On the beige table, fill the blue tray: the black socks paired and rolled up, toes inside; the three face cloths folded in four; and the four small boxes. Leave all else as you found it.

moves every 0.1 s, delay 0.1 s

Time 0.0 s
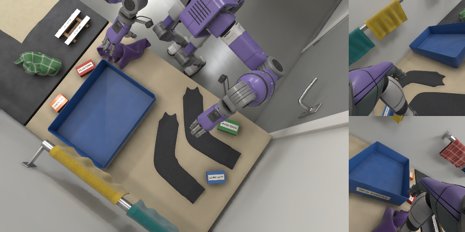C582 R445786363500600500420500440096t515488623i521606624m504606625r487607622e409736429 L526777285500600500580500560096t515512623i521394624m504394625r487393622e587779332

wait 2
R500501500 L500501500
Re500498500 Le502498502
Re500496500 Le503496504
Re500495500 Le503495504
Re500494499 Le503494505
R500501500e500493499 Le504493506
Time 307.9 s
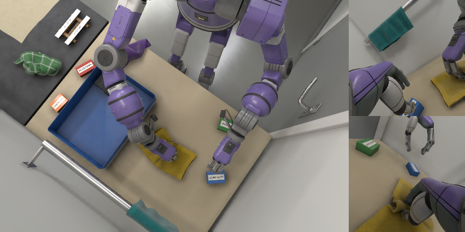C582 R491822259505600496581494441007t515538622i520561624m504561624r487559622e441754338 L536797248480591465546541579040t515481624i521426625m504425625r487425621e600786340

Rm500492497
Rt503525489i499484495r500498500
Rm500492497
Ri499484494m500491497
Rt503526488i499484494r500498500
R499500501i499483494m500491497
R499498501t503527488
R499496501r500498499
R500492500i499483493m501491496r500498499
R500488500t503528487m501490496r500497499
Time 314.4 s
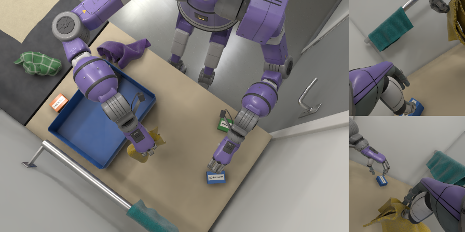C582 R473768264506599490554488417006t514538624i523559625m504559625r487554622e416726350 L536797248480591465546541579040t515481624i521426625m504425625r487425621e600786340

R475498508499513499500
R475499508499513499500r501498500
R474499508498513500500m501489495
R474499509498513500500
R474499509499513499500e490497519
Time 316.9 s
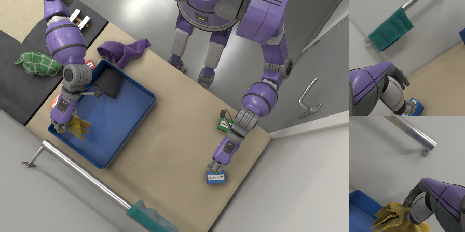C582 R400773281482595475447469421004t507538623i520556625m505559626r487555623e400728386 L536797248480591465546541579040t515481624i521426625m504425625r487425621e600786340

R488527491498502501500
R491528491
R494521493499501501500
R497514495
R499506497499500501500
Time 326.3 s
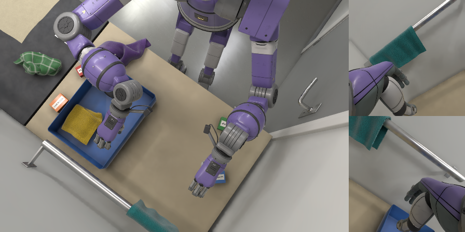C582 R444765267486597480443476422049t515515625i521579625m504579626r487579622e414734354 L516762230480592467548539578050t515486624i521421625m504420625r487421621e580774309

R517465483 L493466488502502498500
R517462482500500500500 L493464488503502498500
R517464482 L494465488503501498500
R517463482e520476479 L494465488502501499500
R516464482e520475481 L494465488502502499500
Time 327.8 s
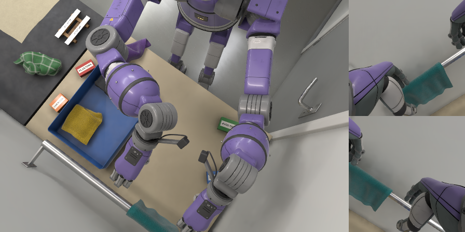C582 R469711240486597481443476421049t515515625i521579625m504579626r487579622e450701326 L507711213486597480557524578050t515486624i521421625m504420625r487421621e557722285

L500499500500500500500
hold
L500500500
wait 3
R500499500
hold
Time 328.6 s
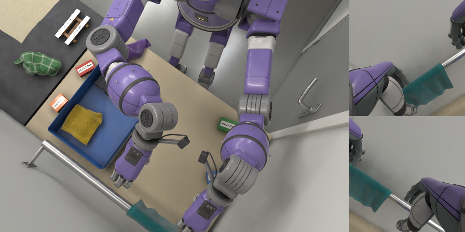C582 R469711240486597480443476422049t515515625i521579625m504579626r487579622e451701326 L507711213486597480557524578050t515486624i521421625m504420625r487421621e557721285

hold
hold
B503502499
B511509497
R500501498 B522517494
B530524492
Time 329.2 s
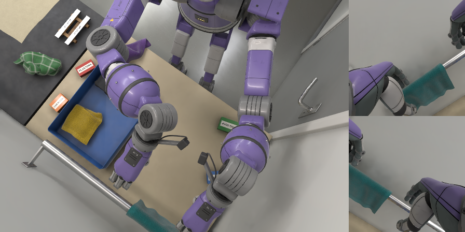C582 R469710238486597480442476422049t515515625i521579625m504579626r487579622e451701325 L507710211486597480558525578050t515486624i521421625m504420625r487421621e557721283

B534527491
B531525492
B523518494
B512509497
hold
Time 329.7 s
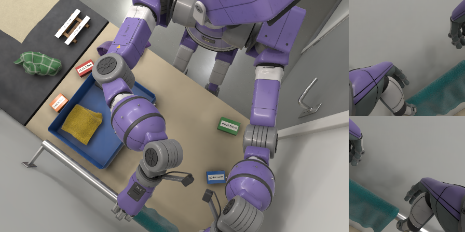C582 R471711219485597481440476423049t515515625i521579625m504579626r487579622e455701307 L508711190485597481560524576050t515486624i521421625m504420625r487421621e560721263

hold
hold
hold
hold
hold
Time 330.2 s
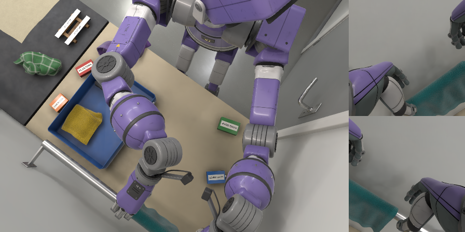C582 R471711220486597481440476423049t515515625i521579625m504579626r487579622e455701307 L508711191485597481560524576050t515486624i521421625m504420625r487421621e560721262

hold
hold
hold
R501503495 L501503496
R501506491501499499500 L502506492501499499500
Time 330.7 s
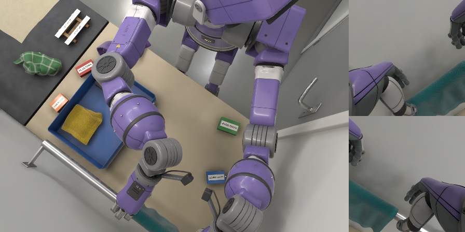C582 R471711220486597481440476424049t515515625i521579625m504579626r487579622e455701307 L508711191485597481560524576050t515486624i521421625m504420625r487421621e560721262

R502510487502499498500 L503510488502499498500
R501511484503499498500 L502511486503499498500
R502513483503498499500e517499495 L502513485503498498500
R501514484502498499500e514496497 L502513486502498499500
R500515487501499499500e509497499 L501516489501499499500
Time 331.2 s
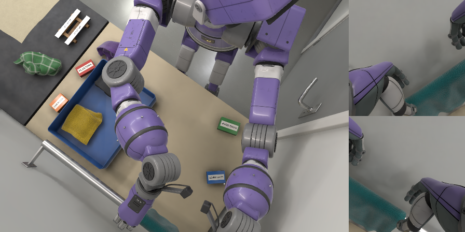C582 R472717212489598485442481421049t515515625i521579625m504579626r487579622e462701304 L509717185489598485559519579050t515486624i521421625m504420625r487421621e558717263

R500517490e506500498 L500518491501499499500
R499520493e500504499 L499520493
R498518496e496502499 L498518495
R498515498e495503500 L499516498
R499510499e497503499 L499510499
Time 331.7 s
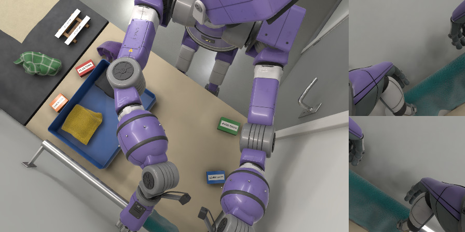C582 R471727208489598486442482421049t515515625i521579625m504579626r487579622e464701304 L509727181490599486558517580050t515486624i521421625m504420625r487421621e558719263

Re499500500
R499502500 L500502500
hold
hold
hold
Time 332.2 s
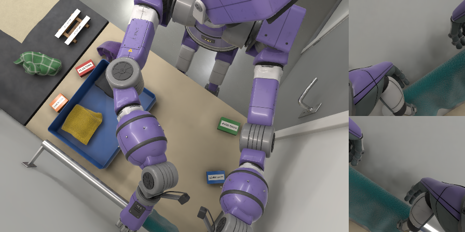C582 R471729208489598486442482421049t515515625i521579625m504579626r487579622e464702304 L509728180490598486558517580050t515486624i521421625m504420625r487421621e558722263

hold
hold
R501499500 L499499501
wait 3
Rt500506500i500495500m500495500r500495500 Lt500493500i500505500m500505500r500505500
hold
Ri500495500m500495500r500495500 Li500505500m500505500r500505500
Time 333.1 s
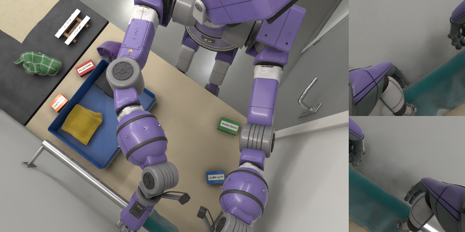C582 R471728208489598486442482421048t516516625i521578625m504578626r487579622e464702304 L509728181490598486558517580048t515485624i521422625m504421625r487421622e558722263

Rt499505500i500495500m500495500r500495500 Lt500495500i500505500m500505500r500505500
Rt499505500i500495500m500495500r500495500 Lt500496500i500505500m500505500r500505500
Ri500495500m500495500r500495500 Lt500496500i500505500m500505500r500505500
Rt500505500i500495500m500495500r500495500 Lt500496500i500505500m500505500r500505500
Rt500506500i500494500m500495500r500495500 Lt500495500i500505500m500505500r500505500
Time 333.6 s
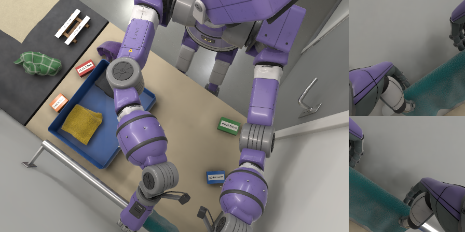C582 R471728208489598486442482421032t515523625i521570626m504570626r487570622e464702304 L509728181490598486558517580032t515477625i521430625m504430625r487430622e558722263

Ri500494500m500494500r500495500 Lt500494500i500506500m500505500r500505500
Rt500508499i500493499m500494499r500495500 Lt500493500i500507500m500506500r500505500
Rt500503499i500492499m500493499r500494500 Lt500497499i500508499m500506499r500505500
Rt500505499i500496499m500497499r500493500 Li500503499m500507499r500506500
R500501501t500510498i500494499m500496499 Lt501491498i500506498m501503498r500507499
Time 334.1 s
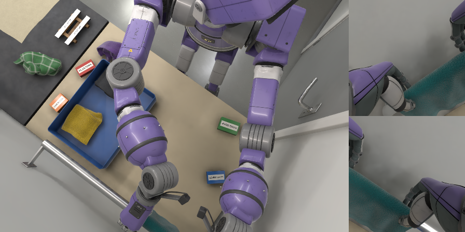C582 R471728208489598485442482421028t515524625i521567626m504567626r487565622e464702304 L508728181490598486558518580029t515477626i521433627m503433626r487435622e558721263

Rt501515497i500492498m500496498r501496499 Lt501486497i500508498m501504498
Rt501518496i499491497m500495498r501495498 Lt501482497i500510498m501505498r501504499
Lt501482496
L501503500
R501501500501500499500r500496498 L501503500
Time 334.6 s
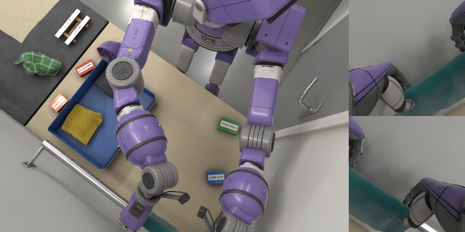C582 R471728208489598485442482421025t515525625i521566626m504566626r487563623e464702304 L508727181489598485558518579024t514474625i522435626m504434626r487437622e558721263

R501501500 L501503499
R501501500i500491498 L501503499r500503499
R500500500r500498499 L500503499
R500500500 L500503499
R500501499 L500502499i499507498
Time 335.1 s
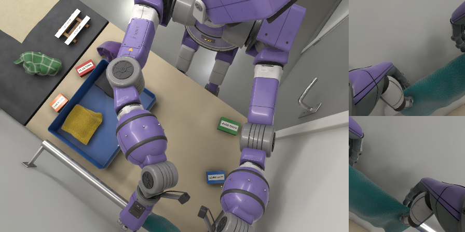C582 R471726209490598486442482420020t515530624i521564626m504565626r487561621e464701304 L509726181489598485558518580016t515467623i522437626m504436625r488440622e558720263

R500501499i500492498m500496499 L500502499i499507498
R500501499t501508498 L500502499r500501500
R500501499 L500501499m500502499
R500501499i500496499m500498499
R500500500t501505498i500496499m500498499 L500500500m500502499r500501500
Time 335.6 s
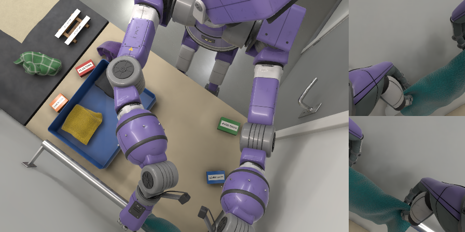C582 R471725209490598486442483420007t515537622i521558624m504561625r487560621e464700304 L509725181490598486558518580010t515464622i521440625m504438625r488441621e558720263

R500499500 L501499500t501494499
Rt500504499m500498500 L501499500
R500499500 L500499500i500505499r500501500
R501498500 L500498500m500502500
R500498500t500505499m500498500 Lt500495498
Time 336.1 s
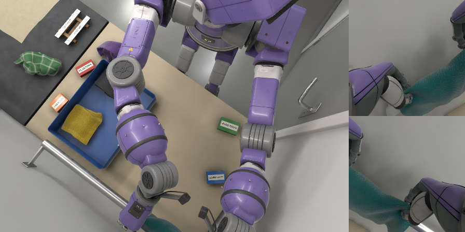C582 R471725209490599486442483420005t516539622i521557624m504560624r487560621e464700304 L509725181490598486558517580007t516462622i521441625m504439624r488442621e558719263

R500499500i500496499 Li500505498m500502500r500501500
Li500505498m500502500
Ri499495499m500498499 Lt500495499
Rt500505498 Lr500501500
Rm500497499
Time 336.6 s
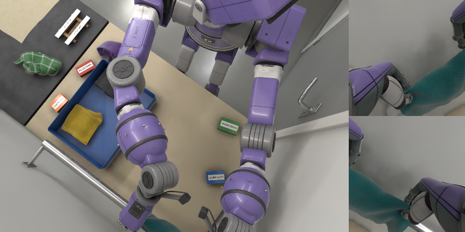C582 R471724209490599486442483420004t516539623i521557625m504559625r487560621e465700304 L509724181490598486558517580005t516462622i521442625m504441624r488443621e558719263

Rt501506498 Lt500494498
R500501499 L500501500i500505498m500502499r500501500
L500502500
R500501500i500495498
Li499506499r500501500
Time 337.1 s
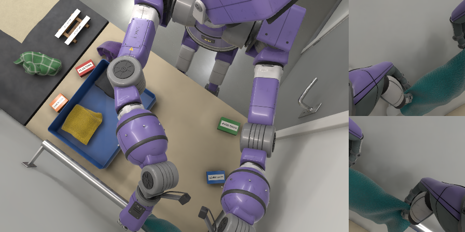C582 R471724209490599486442483420004t515539623i520557625m504558624r487560621e465700304 L509724181490598486558517580004t516461623i521442625m504441624r488445621e558719263

hold
hold
Lr500501500
hold
hold
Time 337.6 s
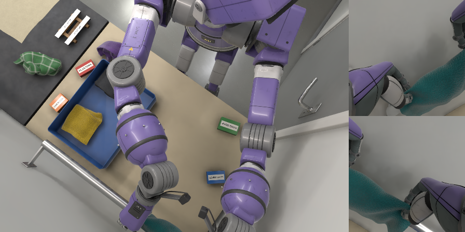C582 R471724209490599486442483420004t515539623i521557625m504558625r487560621e465700304 L509724181490598486558518580005t516462623i521443625m504441624r488446621e558719263

Lm500502500r500501500
hold
Rt501511497i500493498m501497499 Lt501488496i500508497m500503499r500502499
R500499500t502520491i500487495m501494497r501498500 L500499500t502479491i499514494m500506497r500503499
R500498500t503524489i499484494m501492497 Lt503475489i499517493m500508497r500504498
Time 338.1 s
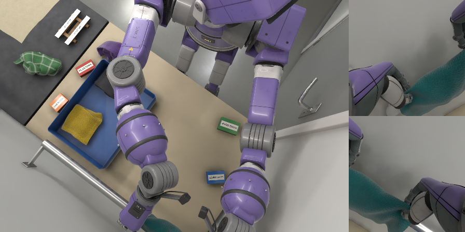C582 R471724209490599486442483420004t516539623i521557625m504558625r487560621e465700304 L509724181490598486558518580004t516461623i521443625m504442625r488447621e558719263

R500498500t503525488i499484493r500498499 L500498500t503475488
R501498500r500498499 L500498500
R501497500i499483493m500492497 L500497500t503475488i500518493m501508497
R500496501 L501497501t503474488
R500495501t503525488 L501495501
